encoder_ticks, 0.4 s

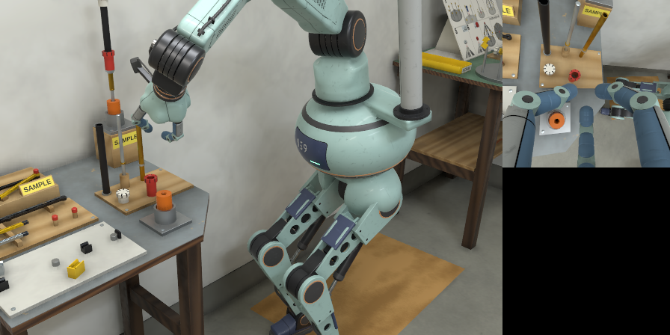R joints -29 43 61 -37 94 -132, 517 136 203, -9 -66 -75, -98 18 -4, 25, tips 0 -20 147, 18 10 147, -18 10 147. Torso joints 196. Camera 934 1225 669, -45 -78 -44, -86 50 0
1722,2542,2748,1626,3121,543,25,0,-20,147,18,10,147,-18,10,147,196

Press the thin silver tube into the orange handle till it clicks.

1783,2506,2747,1717,3090,625,25,0,-20,147,18,11,147,-18,10,147,196
